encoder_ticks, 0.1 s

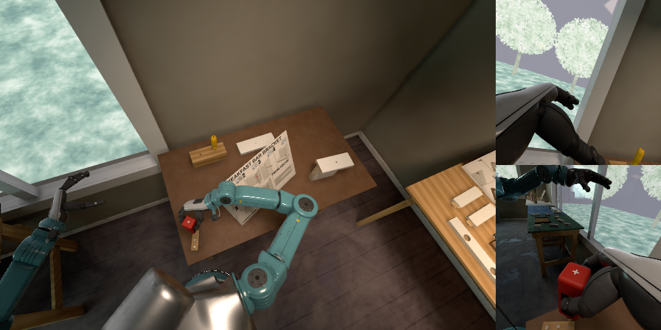R joints 71 62 -69 126 -81 49 -159, 368 -100 982, -41 41 -82, 70 71 0, 36, tips 18 20 125, 22 71 125, 4 71 125. L joints 61 60 -44 120 51 -33 94, 561 151 1151, 30 -88 -38, -95 -22 -23, 96, tips 15 10 123, 21 -103 125, 4 -104 125. Torso joints 285. Base. Camera 119 -169 1910, 39 -24 -89, -40 -91 7
2861,2748,1259,3479,1127,2609,240,36,18,20,125,22,71,125,4,71,125,2745,2732,1547,3412,2625,1678,3113,96,15,10,123,21,-103,125,4,-104,125,285,0,0,2048

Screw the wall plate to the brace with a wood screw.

2859,2749,1257,3479,1126,2609,240,21,19,53,114,20,50,119,5,60,121,2745,2732,1548,3412,2625,1678,3114,96,15,10,123,21,-104,125,5,-104,125,284,0,0,2048
